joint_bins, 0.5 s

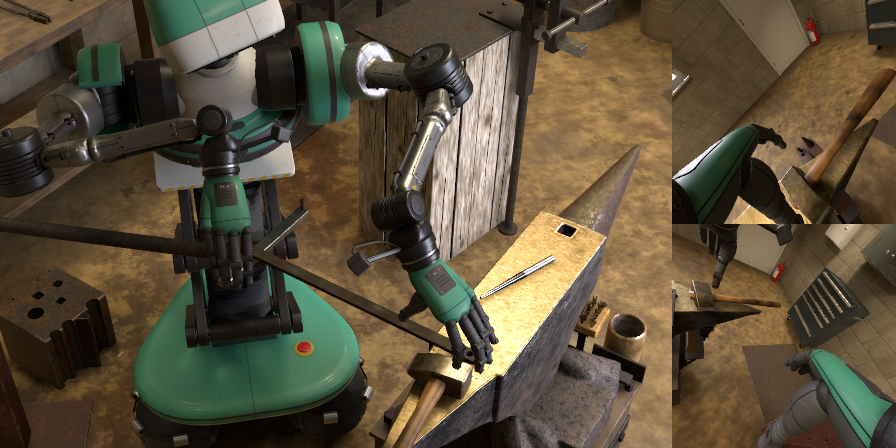R joints 119 28 -80 112 -110 96 -99, 504 1 966, -1 0 -100, 100 0 -1, 96, tips 15 -12 123, 21 106 124, 4 106 125, -13 107 122, -28 104 102. L joints -45 145 58 72 83 -70 70, 712 278 922, -2 0 -100, -83 -55 2, 96, tips 14 26 117, 21 -91 125, 4 -120 123, -14 -121 116, -33 -114 95. Torso joints 129. Camera 1720 -30 2058, -75 12 -65, 17 99 -2

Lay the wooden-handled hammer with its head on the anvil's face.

138 127 137 134 131 138 132 255 128 128 128 128 128 128 128 128 128 128 128 128 128 128 128 159 128 107 143 141 133 134 255 128 128 128 128 128 128 128 128 128 128 128 128 128 128 128 112
